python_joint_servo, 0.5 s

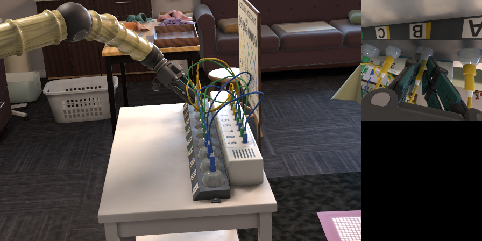R joints 99 -13 44 50 -99 -75 114, 1001 106 877, 53 -54 -65, 71 70 0, 13. Torso joints 622. Base. Camera 303 -1841 1515, 30 90 -33, 94 -33 -6
arm.servo_j([1.736, -0.231, 0.766, 0.870, -1.731, -1.317, 1.982])
arm.gripper.move(0.013)
torso.move(0.622)
base.move(0.000, 0.000, 0.000)

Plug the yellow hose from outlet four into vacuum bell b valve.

arm.servo_j([1.732, -0.230, 0.771, 0.862, -1.720, -1.318, 1.967])
arm.gripper.move(0.025)
